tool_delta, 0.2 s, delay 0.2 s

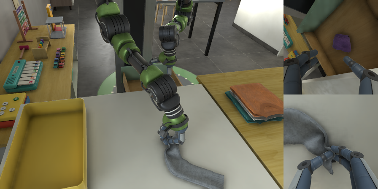R 134 620 470, -3 100 2, -82 -3 58, 0, tips 0 -3 139, 12 8 144, -12 7 144. L 103 597 898, -41 89 20, 80 45 -39, 66, tips 0 42 145, 12 -41 147, -12 -41 147. Base. Camera 1416, 3 64 77, 100 -4 0

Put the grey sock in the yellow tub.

R500500483507500500500t500519488i500481490m500482491 L500500500500500500501t500500500i500500500m500500500 B500500500
